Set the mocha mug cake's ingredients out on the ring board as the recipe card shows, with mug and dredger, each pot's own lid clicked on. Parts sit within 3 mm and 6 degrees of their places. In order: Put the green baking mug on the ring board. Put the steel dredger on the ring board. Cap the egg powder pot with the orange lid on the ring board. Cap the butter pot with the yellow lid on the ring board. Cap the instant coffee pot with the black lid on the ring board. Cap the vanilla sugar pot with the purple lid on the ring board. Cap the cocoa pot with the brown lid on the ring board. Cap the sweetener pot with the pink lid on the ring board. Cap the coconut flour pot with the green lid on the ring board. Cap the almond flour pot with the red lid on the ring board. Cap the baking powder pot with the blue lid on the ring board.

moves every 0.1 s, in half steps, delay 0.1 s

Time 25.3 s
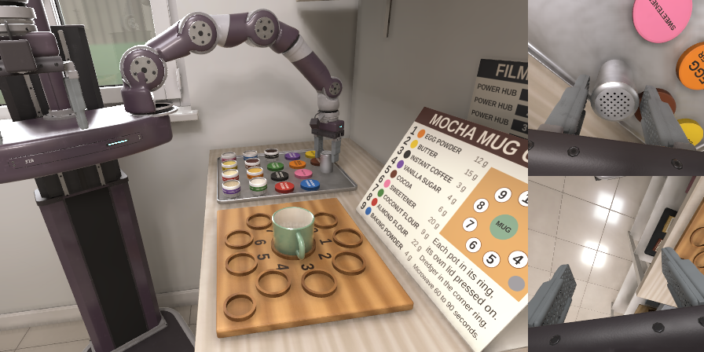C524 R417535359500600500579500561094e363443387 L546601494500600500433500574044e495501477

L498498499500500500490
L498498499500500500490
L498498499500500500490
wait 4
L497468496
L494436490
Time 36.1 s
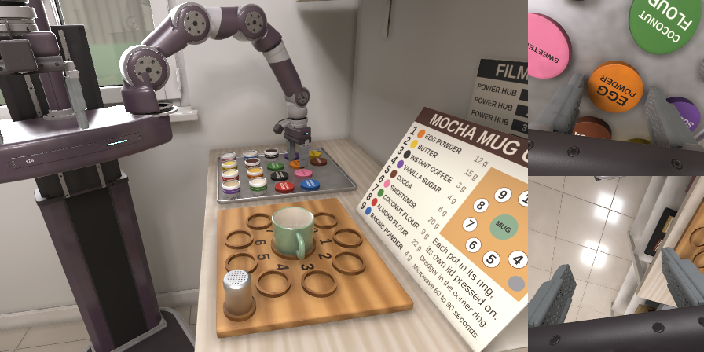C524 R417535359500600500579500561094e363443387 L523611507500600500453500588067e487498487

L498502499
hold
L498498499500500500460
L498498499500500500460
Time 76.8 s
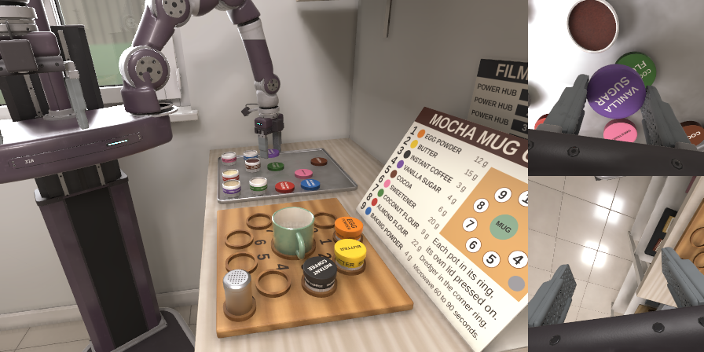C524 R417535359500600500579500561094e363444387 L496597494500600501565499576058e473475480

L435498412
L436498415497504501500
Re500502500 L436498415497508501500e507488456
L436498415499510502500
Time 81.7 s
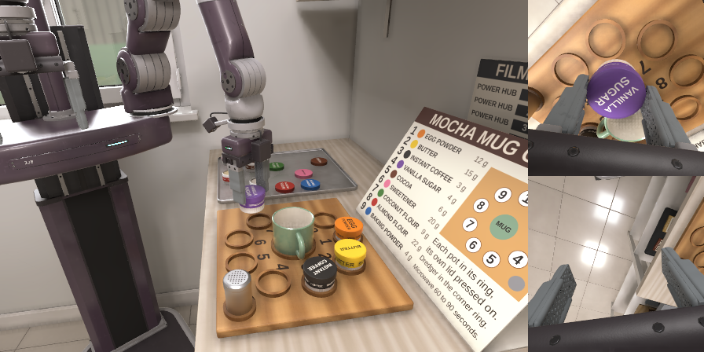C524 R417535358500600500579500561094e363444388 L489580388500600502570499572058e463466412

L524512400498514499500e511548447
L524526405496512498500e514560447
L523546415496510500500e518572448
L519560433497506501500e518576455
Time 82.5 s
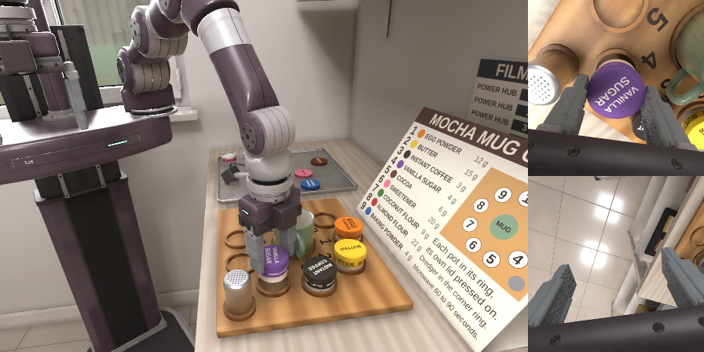C524 R417535358500600500579500561094e362444388 L498596358500600501578499563058e468488395

hold
hold
hold
hold
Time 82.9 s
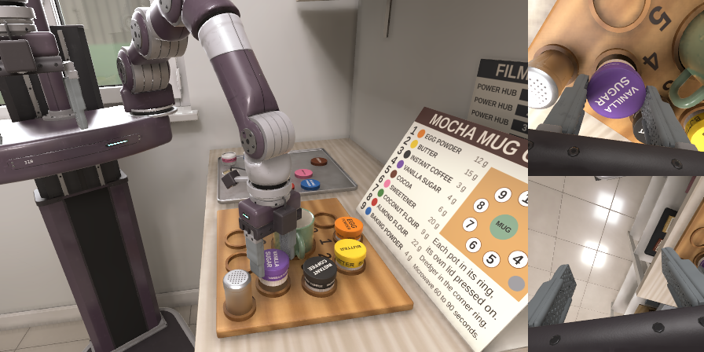C524 R417535358500600500579500561094e363444388 L498596359500600501578499563058e468488395

L498496504
hold
L498498504
hold
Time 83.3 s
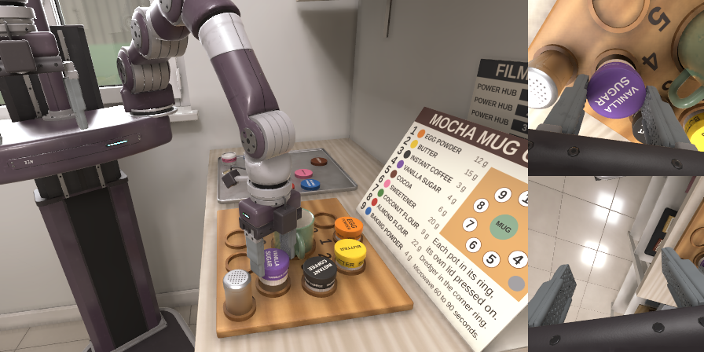C524 R417535358500600500579500561094e363444388 L498596359500600501578499563058e468488395

hold
L497510501
L497522501
L499522502
L499516502
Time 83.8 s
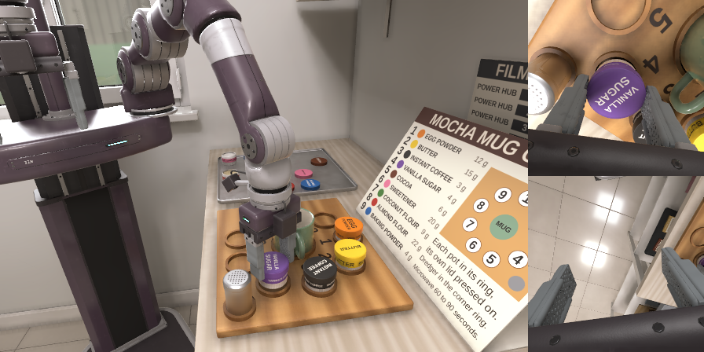C524 R417535358500600500579500561094e363444388 L498599359500600501578499563058e469491394

hold
L497500501
hold
hold
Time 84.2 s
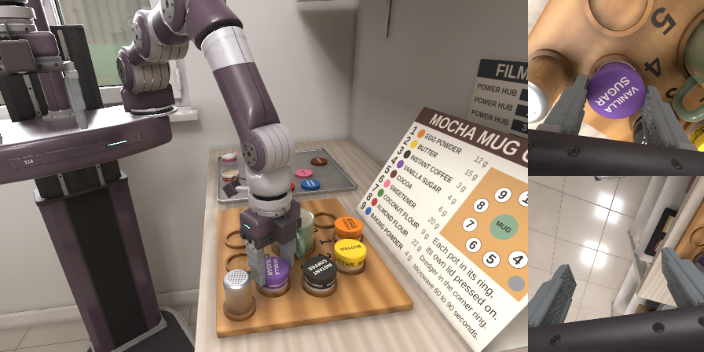C524 R417535358500600500579500561094e363444388 L498601359500600501578499563058e469492394

L497502501499500502510
hold
L497500501500500500500
hold
L499482502
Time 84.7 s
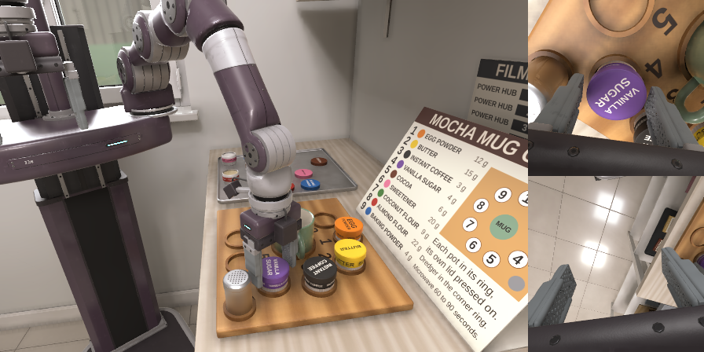C524 R417535358500600500579500561094e363444388 L498601359500600501578500562068e469492394

L499452502
L503430513
L509424539
L518440566500498500500
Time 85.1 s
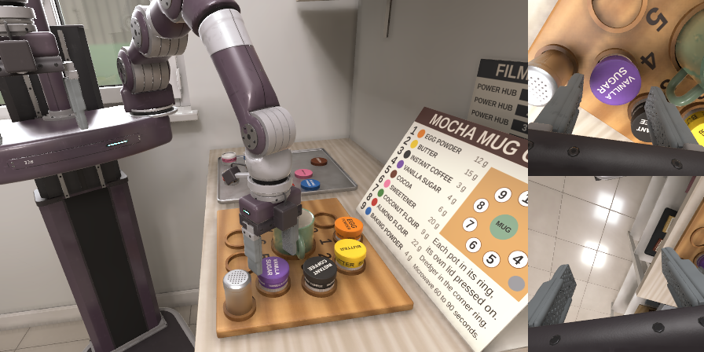C524 R417535358500600500579500561094e363444388 L498590361500600500578500562068e468482399

L525470587
L529490601500496500500
L529498605502494501500
L529498605503494499500
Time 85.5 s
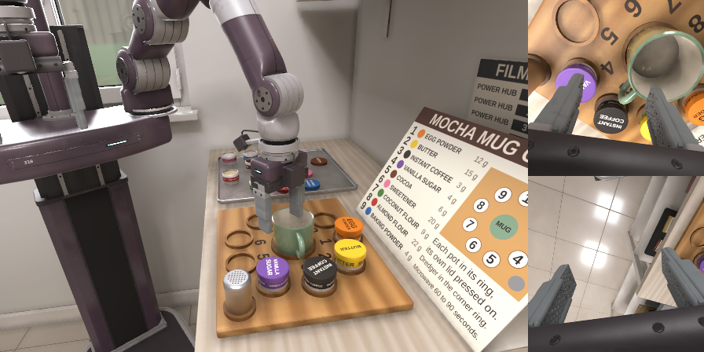C524 R417535358500600500579500561094e363444388 L504585380500600499576501564068e472474411

L528500607503494499500
L528498607501492498500
L528498607500490500500
L529498605502490501500
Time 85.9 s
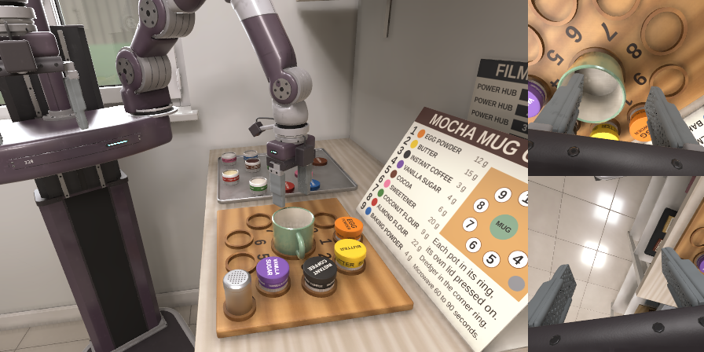C524 R417535358500600500579500561094e363444387 L511585403500600499573501569068e478470424

L529498605503490499500
L527500604503490499500
L529500605503490499500
L529498605501490498500
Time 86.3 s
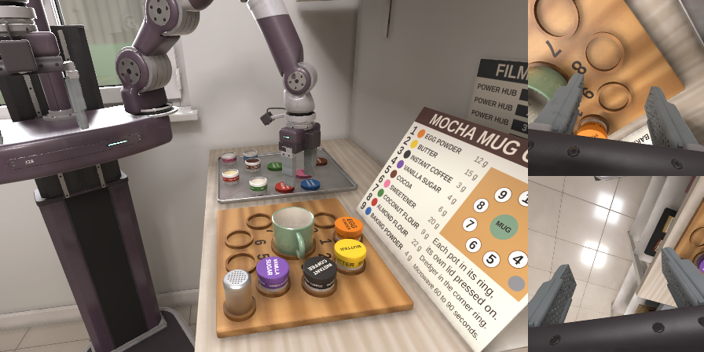C524 R417535359500600500579500561094e363444387 L517585426499600500567501574068e482470438

L529498605501490498500
L529498605503490499500
L528498607503490499500
L526500606503490499500
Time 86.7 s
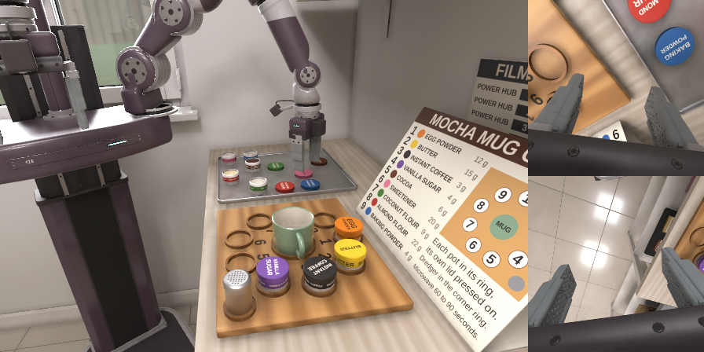C524 R417535359500600500579500561094e363444387 L524585448500600499561501579068e485471452

L527498604503492499500
L529498605501494498500
L529498605501496498500
L529500605503496499500
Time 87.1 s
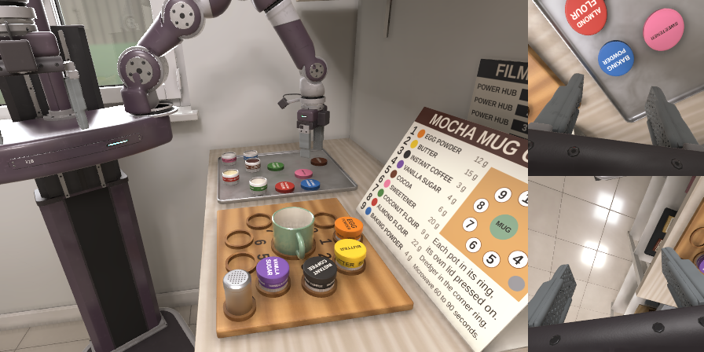C524 R417535359500600500579500561094e363444387 L531585471500600499557501582068e487475466

L529500605
L529502605
L527508604
L526524599
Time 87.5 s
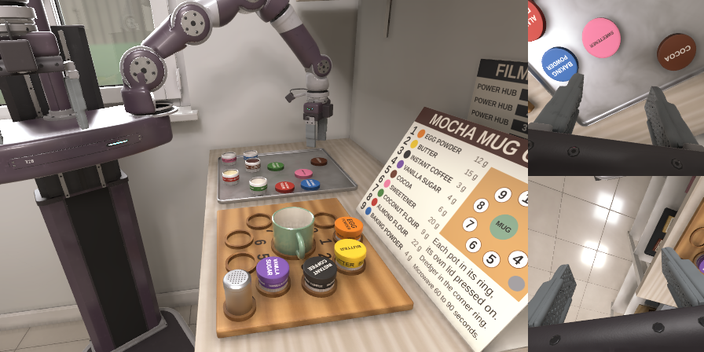C524 R417535359500600500579500561094e363444387 L538585494500600500556501583068e489484478

L524544589
L517556567
L508560538
L503544513501502498500
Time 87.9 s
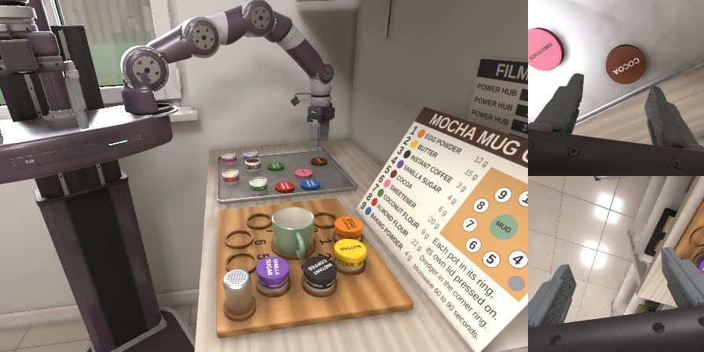C524 R417535359500600500579500561094e363444387 L543595510499600500556501583068e492499486

L499520502
hold
hold
hold
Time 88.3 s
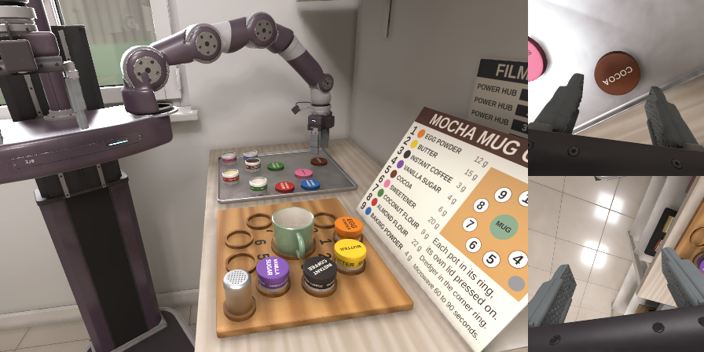C524 R417535359500600500579500561094e363444387 L543599511500600500556500583068e493502487

L499524502
L498550504
L497556501
L498546499
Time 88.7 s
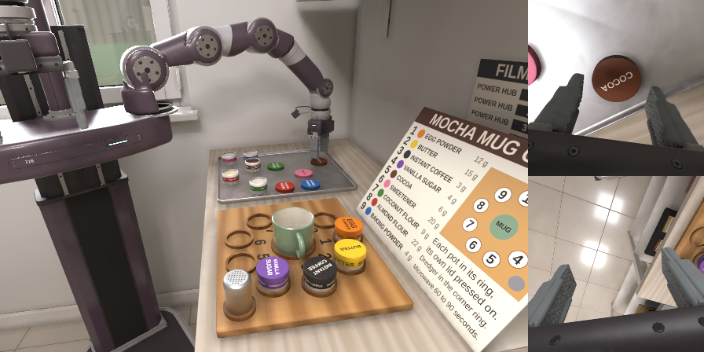C524 R417535359500600500579500561094e363444387 L543607512500600500556501583068e494509488

L498524499
hold
hold
L498500499500498500460
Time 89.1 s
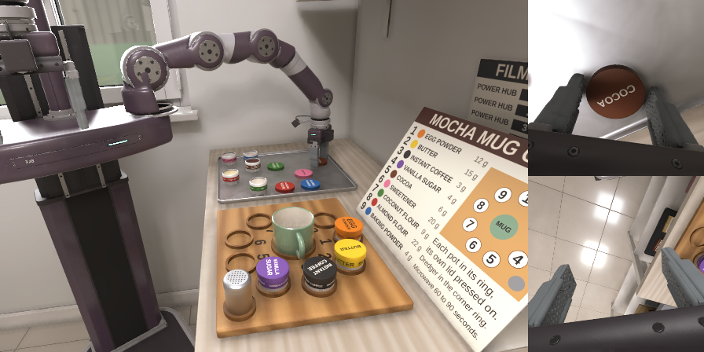C524 R417535359500600500579500561094e363444387 L543611512500600500556500583068e494512488

L498500499500498500460
L498500499501500498460
L498500499501500498490
L498500499500500500490
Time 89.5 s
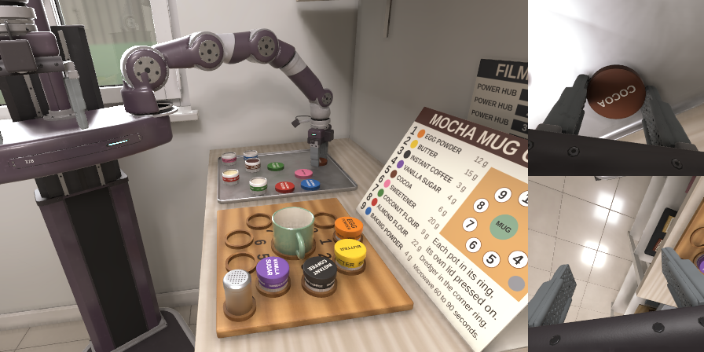C524 R417535359500600500579500561094e363444387 L543611512500600500556500583058e494511488

L498500499500500500490
hold
hold
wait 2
L489474499
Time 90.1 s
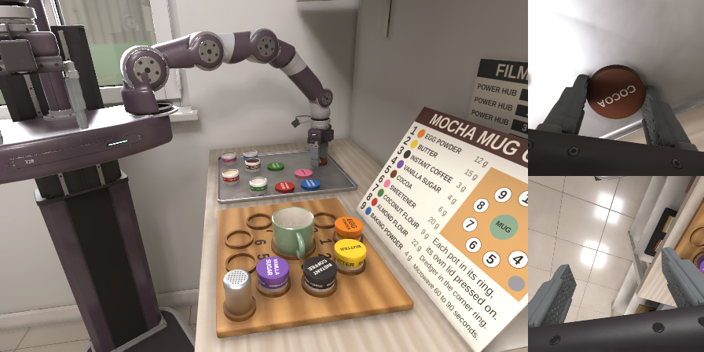C524 R417535359500600500579500561094e363444387 L543611512500600500556500583058e494512488

L479450498
L454440492500502500500
L426444487
L409456485499502502500
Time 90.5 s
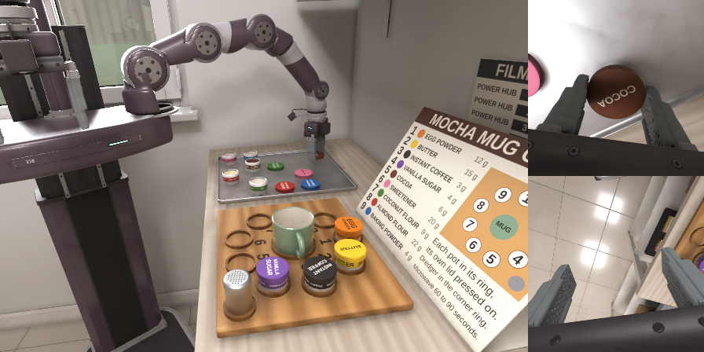C524 R417535359500600500579500561094e363444387 L536602510501600501557499582058e490494487

L403472484499502502500
L400484484499502502500
L400492484
L398496484
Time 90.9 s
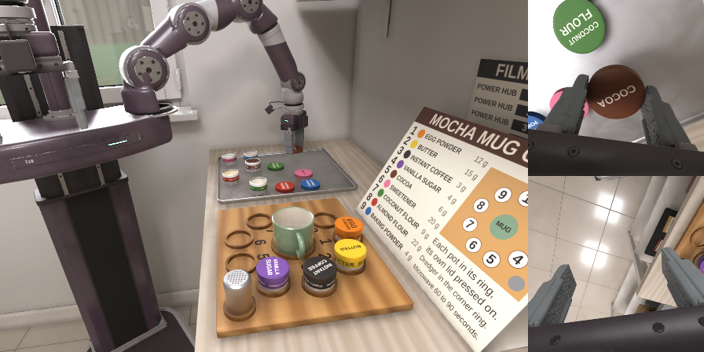C524 R417535359500600500579500561094e363444387 L515597507501600500558499582058e481481488

L398496484
L398496484501498503500
L403496484501496503500
L420498486499496502500
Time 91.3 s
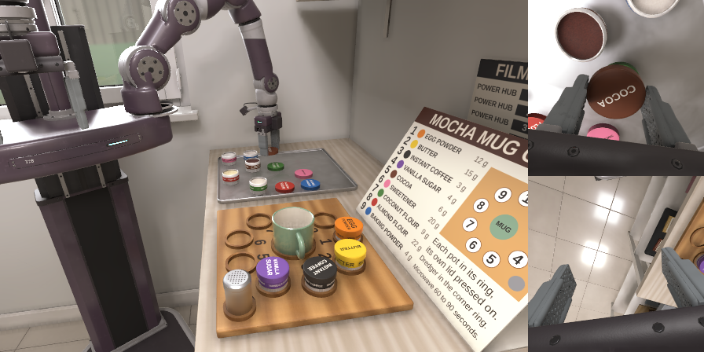C524 R417535359500600500579500561094e363444387 L494597504501600500557499582058e473474490

L441498488499496502500
L468498492
hold
hold
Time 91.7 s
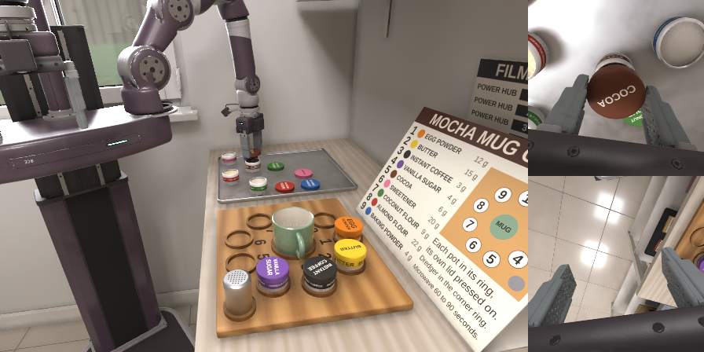C524 R417535359500600500579500561094e363444387 L483597502500600500555500583058e470473491

hold
hold
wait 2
L496498498
hold
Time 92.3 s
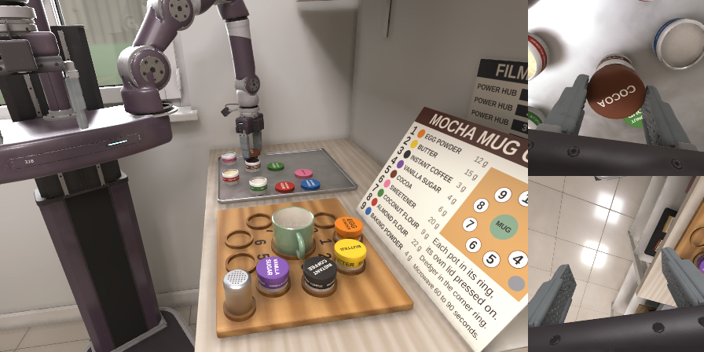C524 R417535359500600500579500561094e363444387 L483597502500600500555500583058e470473491

hold
hold
L499516497
L499534497
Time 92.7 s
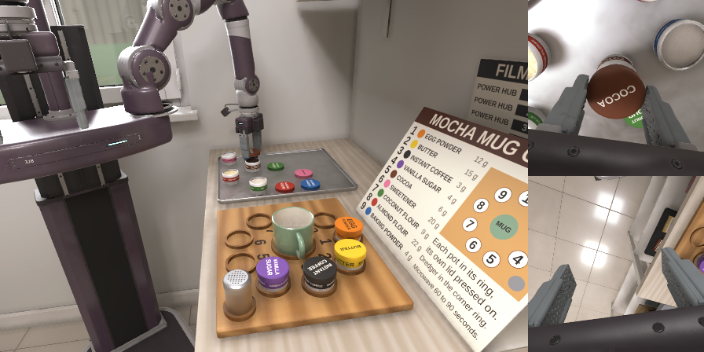C524 R417535359500600500579500561094e363444387 L483598501500600500555500583058e471474492

L500532500
L500522500
L498518499
L496518498
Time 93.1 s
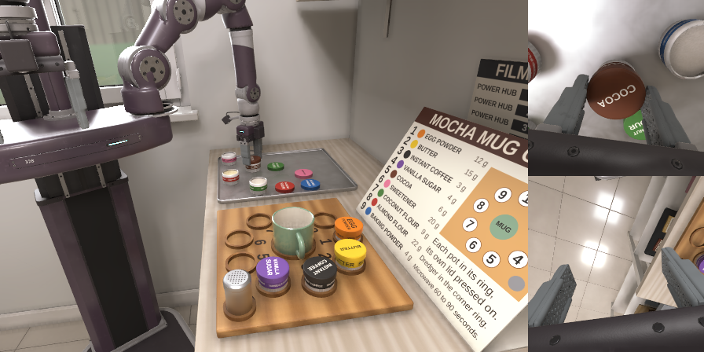C524 R417535359500600500579500561094e363444387 L484604502500600500555500583058e473479493

hold
L496514498500500500500
hold
hold
L496516498
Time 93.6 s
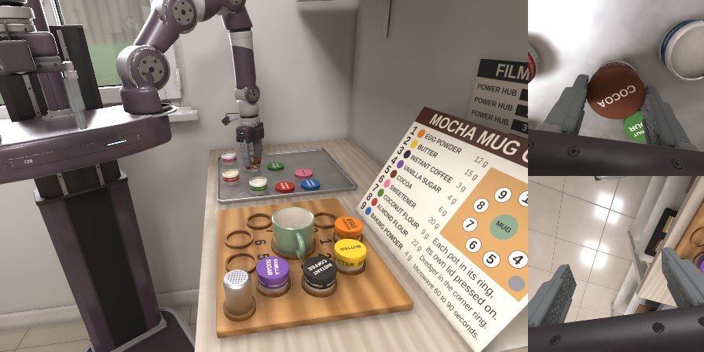C524 R417535359500600500579500561094e363444387 L484604502500600500555499583058e473479494

L498518499
hold
hold
L498482486
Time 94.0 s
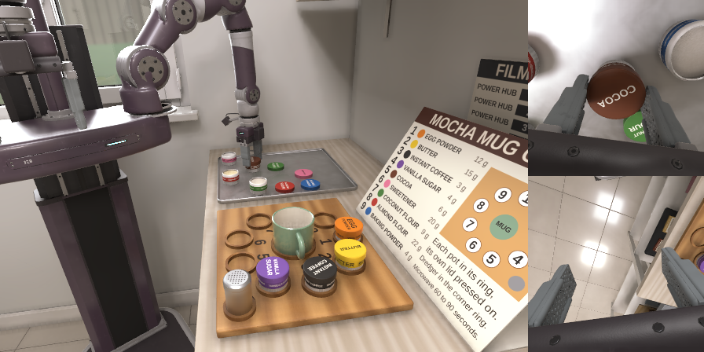C524 R417535358500600500579500561094e363444387 L484605502500600500555500583058e474480494

L499448468500498500500
L500436439
L495446410500498500500
L496464394
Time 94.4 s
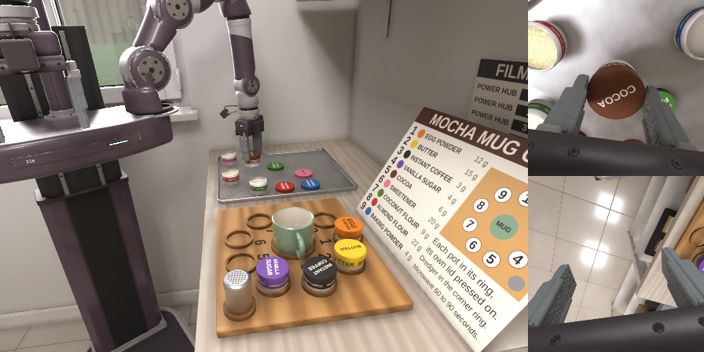C524 R417535359500600500579500561094e363444387 L483594489501600501554499584058e472469482

L499480389499504502500
Re500502500 L500492387499506502500e531488419
L499496389500508500500e527494413
L499494389500512500500e511496404
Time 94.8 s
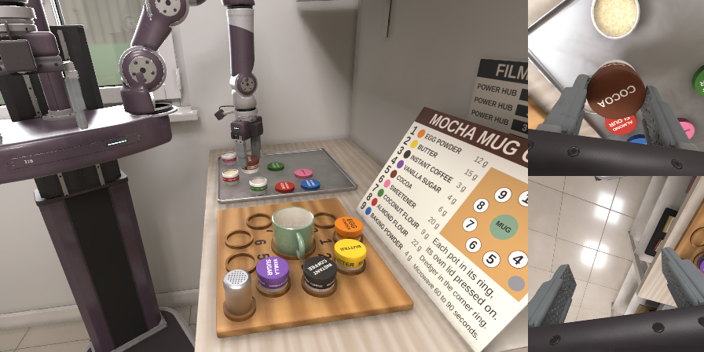C524 R417535359500600500579500561094e363444388 L483592465500600501557499582058e477466464

L500494387498514499500e501496402
L497494388497512501500
L499496389497512501500
L499496389498512499500e467502411
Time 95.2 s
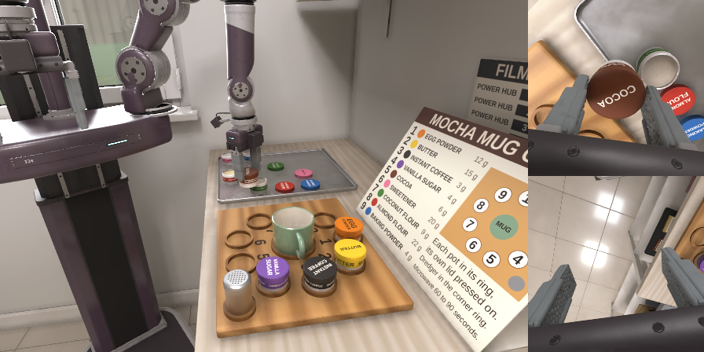C524 R417535358500600500579500561094e363444388 L483592441500600501565500576058e477466442

L499496389498510499500e459504418
L499494389e462504424
L500492387500504500500e466504426
L498494386500500500500e470508431
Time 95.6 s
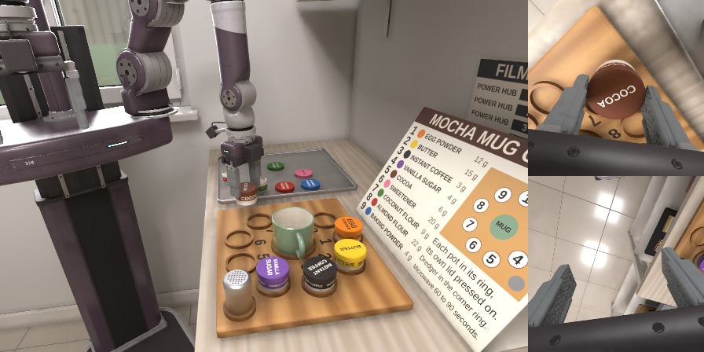C524 R417535358500600500579500561094e363445388 L483592417500600501569499573058e470467424

L495498387498496499500e475514435
L495498387497494501500e475514440
L497498388497492501500e477520443
L497502388497488501500
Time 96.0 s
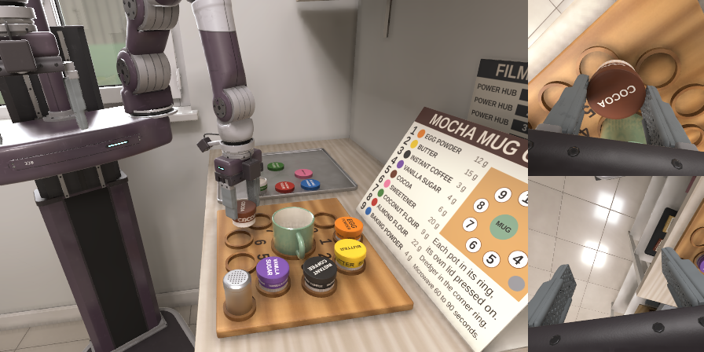C524 R417535358500600500579500561094e362445388 L482592393500600501565499576058e464471411

L496506394497486501500
L497514415498488499500
L497518440498490499500
L498512470
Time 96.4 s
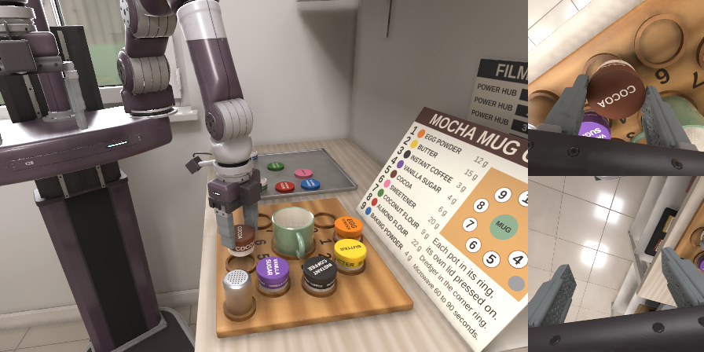C524 R417535358500600500579500561094e362445388 L482595374500600501558499581058e462478401

L497502492
hold
hold
hold
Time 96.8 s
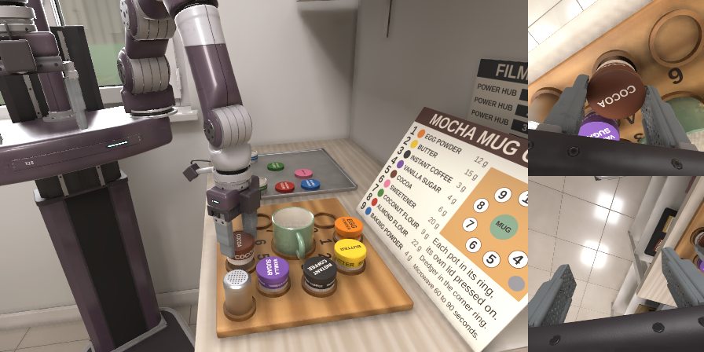C524 R417535359500600500579500561094e362445388 L482596373500600500558500582058e462478400

hold
L500498500
hold
hold
L499498502
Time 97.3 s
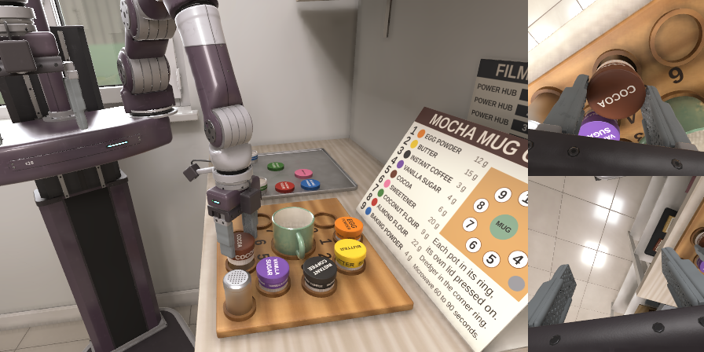C524 R417535358500600500579500561094e362445388 L482596373500600501558499582058e462478400

hold
L499498502
L499504502
L498516504
L498524504
L499522502
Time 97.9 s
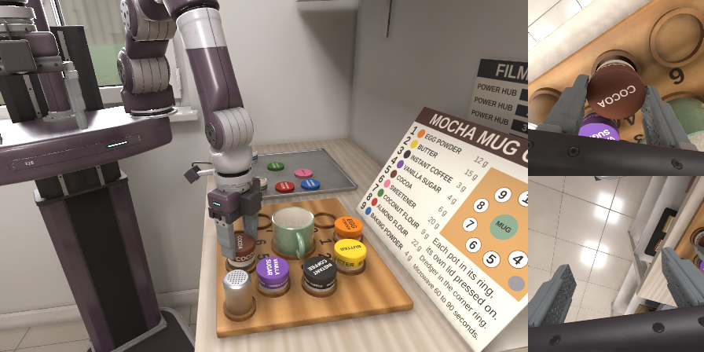C524 R417535358500600500579500561094e362445388 L482599373500600501558499582058e463481399

L499512502
L497504501
hold
hold
